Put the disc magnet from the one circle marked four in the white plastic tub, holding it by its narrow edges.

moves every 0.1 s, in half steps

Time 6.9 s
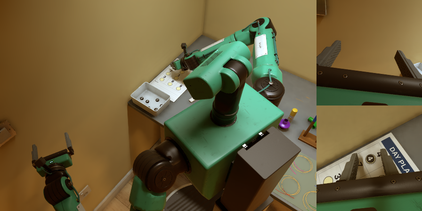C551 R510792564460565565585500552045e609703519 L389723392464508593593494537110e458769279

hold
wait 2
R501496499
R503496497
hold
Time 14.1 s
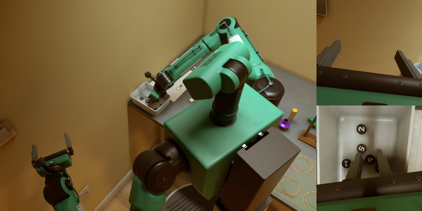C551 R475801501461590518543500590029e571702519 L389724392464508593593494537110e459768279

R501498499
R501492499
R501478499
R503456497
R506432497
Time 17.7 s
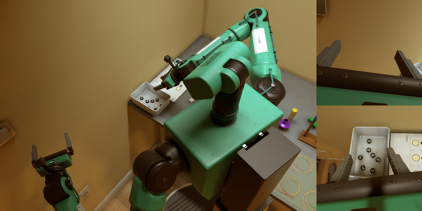C551 R487762496436571530543500590070e600692520 L389724392464508593593494537110e458768279

done
